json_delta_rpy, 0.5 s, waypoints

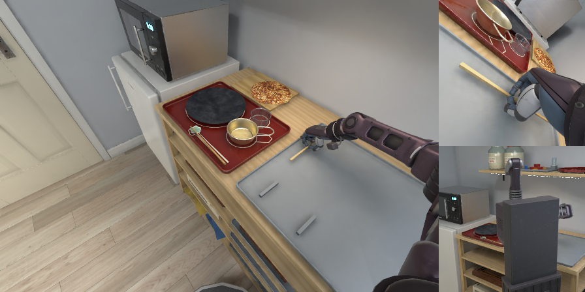R 541 -421 837, 0 0 -100, 93 37 0, 0, tips 14 30 90, 16 44 91, 5 36 55, -8 33 50, -18 34 45. Base. Head -10 48. Camera 129 -17 1382, 65 -11 -75, -17 -98 0

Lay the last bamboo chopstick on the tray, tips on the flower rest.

{"arm": {"position": {"x": -0.3, "y": 0.4, "z": 53.9}, "grip": 0.01, "thumb": {"thumb_x": 2.1, "thumb_y": 9.0, "thumb_z": -4.0}, "index": {"index_x": 2.0, "index_y": -8.0, "index_z": -5.0}, "middle": {"middle_x": 0.0, "middle_y": 1.0, "middle_z": -2.0}, "ring": {"ring_x": 0.0, "ring_y": 1.0, "ring_z": -1.5}, "little": {"little_x": -0.4, "little_y": 1.2, "little_z": -1.6}}}
